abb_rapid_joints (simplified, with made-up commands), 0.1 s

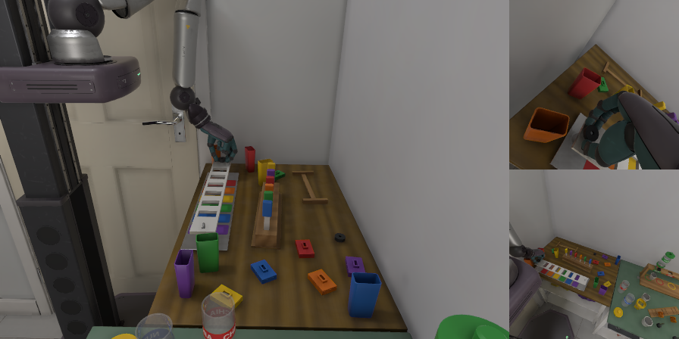R joints -46 71 -8 123 24 -44 22, 374 166 71, -1 0 -100, 100 2 -1, 21, tips 16 28 124, 25 63 125, 6 65 125, -10 43 56, -22 42 51. Torso joints 947. Camera 438 -843 493, 4 91 -42, 100 -4 1
MoveAbsJ [-45.8,71.0,-8.3,123.0,24.3,-44.0,22.0], v10, fine, tool0;
g_MoveTo 21.0;
Set_thumb [15.9,28.0,124.2];
Set_index [24.7,63.3,125.4];
Set_middle [6.5,64.9,125.1];
Set_ring [-10.4,42.9,55.7];
Set_little [-22.1,42.1,50.9];
Set_torso [946.8];

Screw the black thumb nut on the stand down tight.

MoveAbsJ [-40.4,71.9,-11.1,124.1,1.5,-50.8,19.1], v300, fine, tool0;
g_MoveTo 26.8;
Set_thumb [15.6,25.7,124.1];
Set_index [24.7,66.4,125.3];
Set_middle [6.5,68.1,125.1];
Set_ring [-10.6,43.2,55.6];
Set_little [-21.6,41.7,51.2];
